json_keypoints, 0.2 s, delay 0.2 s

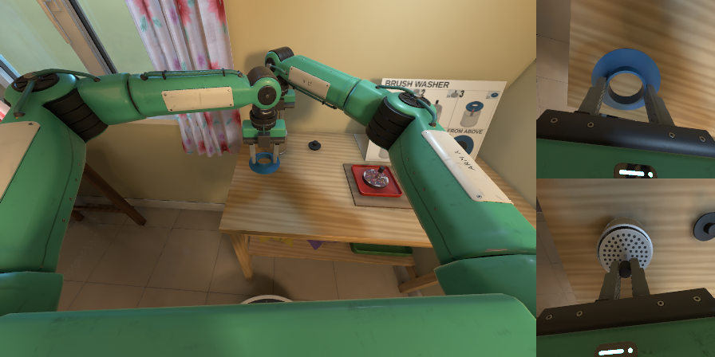R 757 -61 125, 0 0 -100, 1 -100 0, 15. L 546 -5 134, -1 0 -100, -1 -100 0, 53. Camera 135 -3 506, 66 -2 -75, -3 -100 0
{"right": {"points": [756.9, -59.9, 244.8, 756.4, -43.2, 124.7, 756.9, -77.8, 124.9]}, "left": {"points": [546.7, -5.5, 253.8, 545.5, -41.9, 133.7, 546.1, 31.6, 133.9]}}

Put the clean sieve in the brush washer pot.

{"right": {"points": [755.7, -60.0, 193.6, 756.2, -49.7, 73.7, 756.3, -69.9, 73.6]}, "left": {"points": [546.6, -5.5, 254.0, 545.4, -37.0, 133.9, 545.9, 26.7, 134.1]}}
